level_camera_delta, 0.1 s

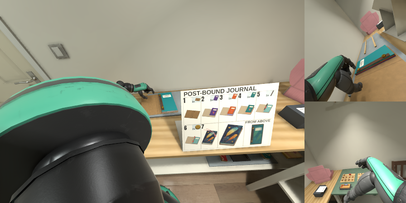R 513 -36 -268, 34 60 73, 94 -24 -24, 96, tips 15 -12 123, 21 106 124, 4 106 125, -13 107 122, -28 104 102. L -59 459 603, 45 87 19, -84 48 -25, 30, tips 15 -17 124, 15 -81 125, 6 -44 74, -10 -40 66, -22 -39 59. Base. Head 58 38. Camera 533, -5 65 76, 100 8 0

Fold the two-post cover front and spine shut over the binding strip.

R500500500 L467497480517508484497t500499500i500505500m500500500r500500500l500500500 B500500500 E499500
